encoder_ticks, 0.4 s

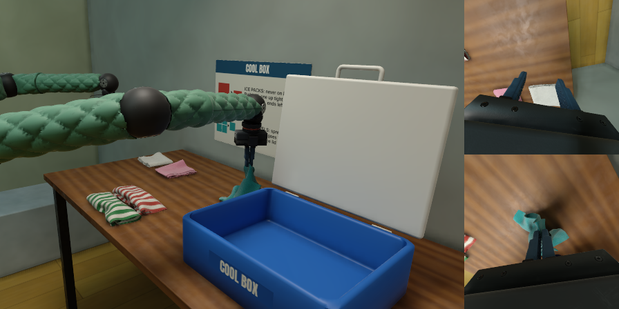R joints 114 55 -120 70 -71 83 -39, 900 -597 155, 2 5 -100, 77 -64 -1, 4. L joints 102 39 -93 100 102 -88 26, 791 111 187, 0 -9 -100, 58 81 -7, 59. Torso joints 531. Camera -76 -1317 525, 74 61 -27, 64 -77 3
3348,2670,679,2846,1235,2992,1601,4,3203,2487,995,3182,3206,1042,2342,59,531

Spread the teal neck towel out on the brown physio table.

3395,2672,699,2895,1253,3022,1784,6,3182,2515,1025,3194,3220,1051,2171,59,531
